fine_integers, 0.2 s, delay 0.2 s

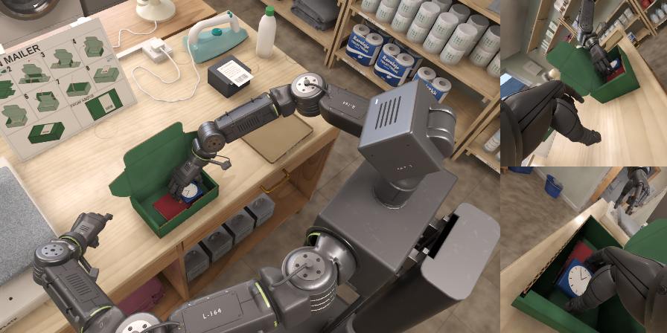R 522 96 887, 0 0 -100, 14 99 0, 70, tips 13 -2 104, 18 81 105, 3 80 105, -10 80 102, -23 80 90. L 554 361 978, 22 -26 -94, -30 90 -31, 40, tips 12 -3 105, 13 -75 105, 5 -37 62, -8 -34 55, -18 -33 50. Base. Camera 49 502 1945, 31 -47 -83, -76 -65 9
52232,9568,88674,2280,31332,-50,7035,1259,-248,10449,1762,8063,10532,318,8031,10477,-1049,8045,10224,-2329,7992,8971,55432,36125,97785,-4971,28941,-4370,4028,1229,-307,10465,1260,-7529,10547,527,-3662,6223,-808,-3406,5542,-1765,-3287,5019,0,0,0

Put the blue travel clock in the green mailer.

52272,9483,91884,2277,31339,-80,7214,1265,-271,10452,1757,8097,10528,319,8342,10563,-1044,8074,10219,-2315,8157,8972,55445,36140,97773,-4971,28944,-4365,4006,1236,-316,10467,1272,-7539,10567,528,-3668,6273,-813,-3367,5541,-1733,-3290,5041,2,8,-3
